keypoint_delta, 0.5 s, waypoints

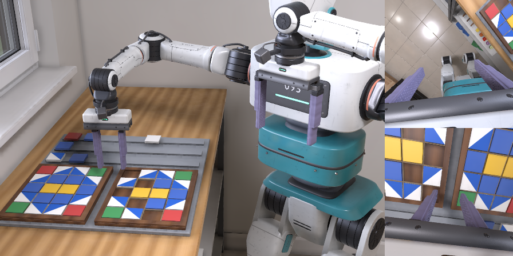R -249 721 1354, 0 100 -1, -99 0 12, 57. L 202 504 1094, 0 100 0, -73 0 68, 128. Base. Camera 787, -1 41 91, 100 2 0

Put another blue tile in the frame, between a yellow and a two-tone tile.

R388506609499501501499500499 L500500500
